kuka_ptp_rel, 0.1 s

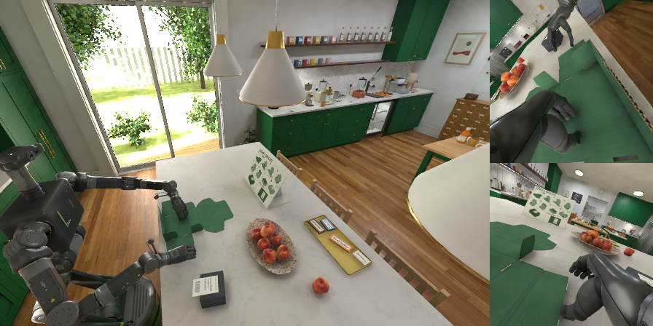R joints 35 50 -40 92 49 -34 34, 583 -266 45, 30 36 -88, 95 1 33, 64, tips 9 7 124, 21 86 125, 4 86 125, -12 86 122, -28 88 110. L joints 61 18 -57 60 79 -66 -44, 572 48 17, 0 1 -100, -30 95 0, 28, tips 15 -24 124, 21 -65 124, 4 -68 125, -12 -70 122, -28 -72 109. Torso joints 380. Base. Camera 657 -1024 1042, 29 80 -53, 94 -35 -1

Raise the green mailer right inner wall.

R: PTP_REL {A1 0.41, A2 -0.67, A3 0.34, A4 1.37, A5 -1.56, A6 -1.88, A7 1.59}
R: GRIP(68.0)
R: SET_thumb({thumb_x 1.8, thumb_y 0.1, thumb_z 0.8})
L: GRIP(12.9)
L: SET_thumb({thumb_x 0.0, thumb_y 1.3, thumb_z 0.1})
